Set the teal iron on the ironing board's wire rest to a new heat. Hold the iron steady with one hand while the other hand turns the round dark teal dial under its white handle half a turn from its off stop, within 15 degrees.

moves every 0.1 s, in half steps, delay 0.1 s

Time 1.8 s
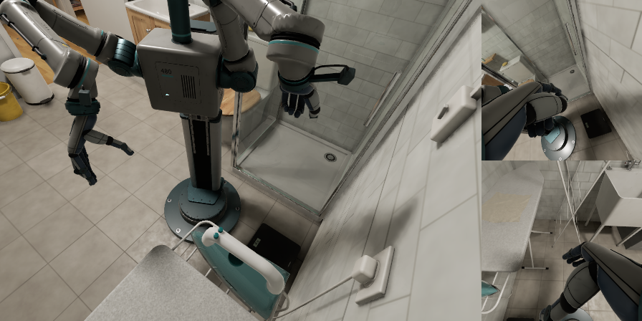C549 R428615339557581485428541444093t515490622i521603619m504605623r487605619l472601598e358551421 L543586354509597479460484410000t533419594i529388615m505470580r492473574l480470570e487532418

R513500493498498500500i500490503 L511516483496512496500t500502501i500501500r500501497l501500497e512496503
R521498487496496500500t500511500m500489500r500490499 L516526469494522494500r500500499l501500498e518494501
R529498484494496500500i500499501r500497499l501496502 L521534459492530493500l501500498
R533498482492496499500t500501500m500500499r500498500 L521540453491534491500l501500498
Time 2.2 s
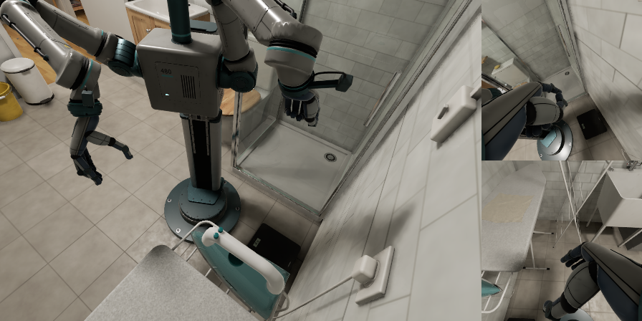C549 R431615338557581485429540443077t515502622i521594622m504593623r488593620l472594602e359551420 L546589350510596476452483414000t533422595i529390616m505471574r492474568l481471566e489532418

R531500482492496499500t500508500i500496501m500498500 L519540453491536491500
R531500482492496497500t500499500i500499500m500499500 L513538453488536493500
R531498482492494497500t500507500i500495501m500496500 L509540455488536495500
R531498482492494499500t500497500i500499500m500501500 L507538454488536495500
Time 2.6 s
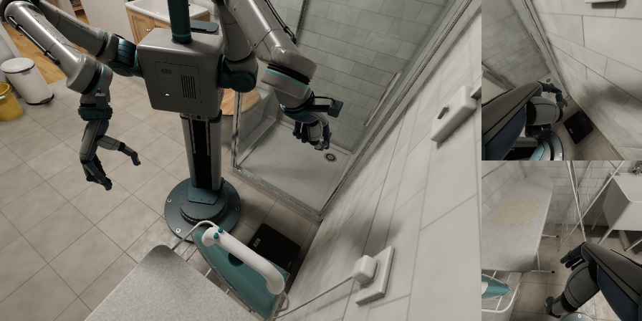C549 R438614334559579482431538438069t515507622i521591622m504591623r488592619l472591603e364549415 L550598340507594467430481431000t533422595i529390615m505471574r492474568l481471564e493531417

R533500482492494499500m500501500 L505538454488536497500
R534500480492496499500i500501500 L501538456488536497500
R532500480492496499500 L495538458488536497500
R531500482492494497500 L493538461488536499500
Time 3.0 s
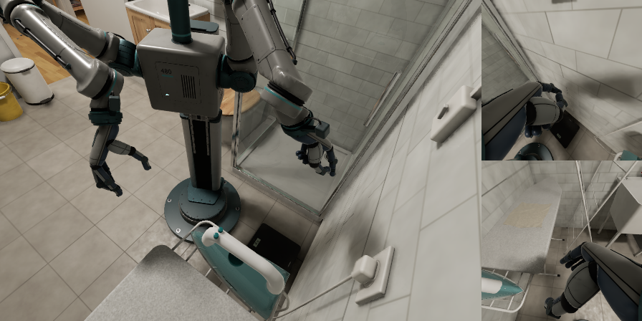C549 R446614330560578480434534433071t515505622i521590623m504591623r488591619l472591603e368549411 L551607330500591459414479454000t533422595i529390615m505471574r492474568l481471564e499530415

R531500482490494497500 L489536463486536499500
R531502482490494499500 L487534465486536501500
R531502482490494499500 L484534467486536501500
R533502482490494499500 L482534469486534501500
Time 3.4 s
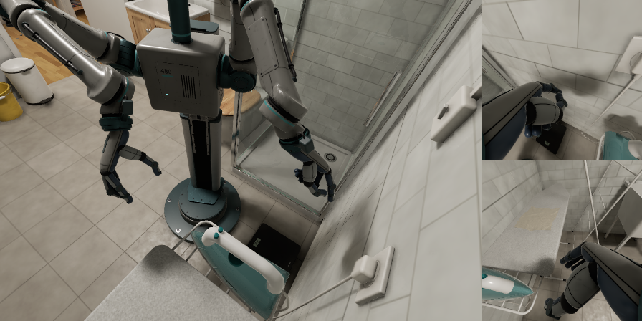C549 R453614326561576478437530428072t515504622i521591622m504591623r488591619l472591603e372549407 L548615321488587453405476481000t533422595i529390615m505471574r492474568l481471564e506530414

R531502482490494499500 L480532472486534501500
R531502482490494497500 L478530476486536503500
R531502482490492497500 L475528480486536503500
R531504484490492499500 L475526484484534503500
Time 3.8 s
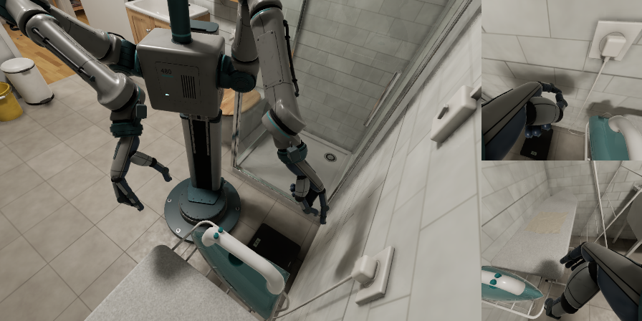C549 R460615322563573476441526423072t515504622i521591622m504591623r488591619l472591603e377549403 L543622315474582449404475509000t533422595i529390615m505471574r492474568l481471564e512530413

R531506484488494499500 L473526486484534505500
R529506484488494497500 L471524490484532505500
R529506484490492497500 L470520494484532505500
R527506484488492499500 L470518498482534505500e525506490
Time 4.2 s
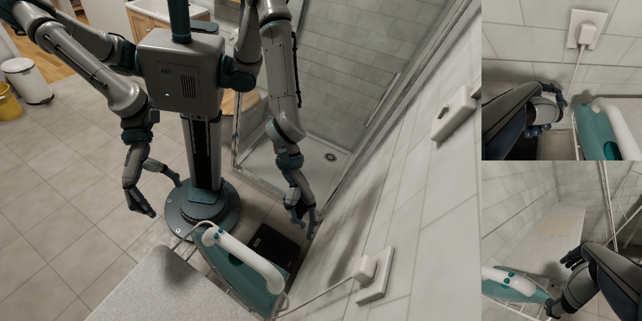C549 R467616319566571474446520418072t515504622i521591622m504591623r488591619l472591603e381550399 L537627311459575448410475536000t533422595i529390615m505471574r492474568l481471564e517531410

R525508486488494499500 L472516502482532505500e531508490
R523508488488494499500 L471516508482532505500e533510492
R523508488490492499500 L471514510482532505500e523510490
R521508487490492497500 L471512514482532505500e523510488
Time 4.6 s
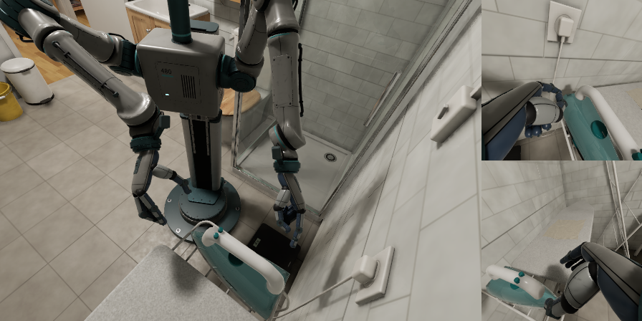C549 R473617316568568471451513414072t515504622i521591622m504591623r488591619l472591603e385552396 L529630312444567451423479560000t533422595i529390615m505471574r492474568l481471564e523533409

R521508489488494497500 L471508518479530507500
R519510491488494499500 L472506522479530507500
R519510491490492499500 L476506526480530505500e533514490
R517510493490492497500 L478504526480528505500e523512488
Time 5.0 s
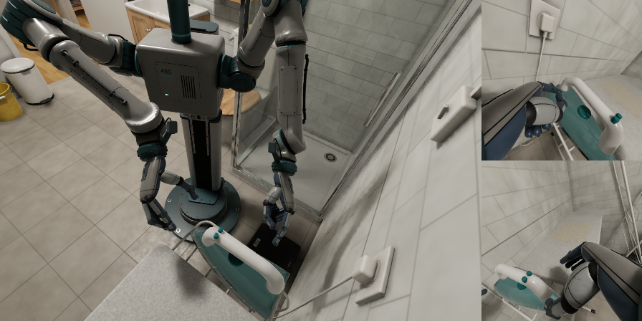C549 R478619313570565470456506411072t515504622i521591622m504591623r488591619l472591603e387555393 L522632315431558457440487579000t533422595i529390615m505471574r492474568l481471564e530535407

R510510495492494497500 L480502525482524505500e527514494
R508508497494496500500 L484500521486518505500e526512498
R508504497494498500500 L491502517490514503500e514508495
L497502512494508502500e504504494
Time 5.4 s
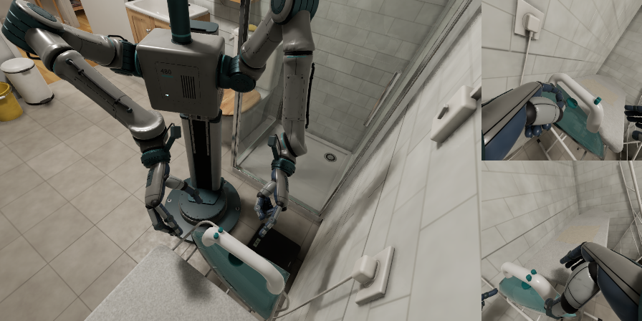C549 R481621312572562470460502408072t515504622i521591622m504591623r488591619l472591603e388558390 L517632321422550463456497590000t533422595i529390615m505471574r492474568l481471564e535538405

hold
L498500502
hold
Rt500502500i500499500m500499500r500499500l500499500
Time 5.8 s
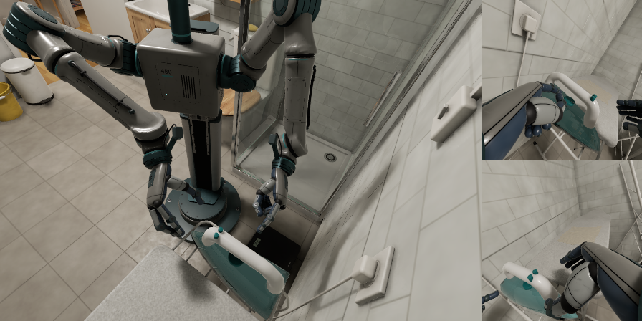C549 R481621312573561469460500408072t515504622i521591622m504591623r488591619l472591603e388559389 L517632323420549464459499591000t533422595i529390615m505471574r492474568l481471564e535538405

R510508497t500506500i500495501m500495500r500495500l500496501 L496502496
R523518490i500494500l500497501 L486506493
R533526484i500494500m500495500r500495500l500501500 L477510490
R537530483i500496500m500495500r500495500l500502500 L471512486
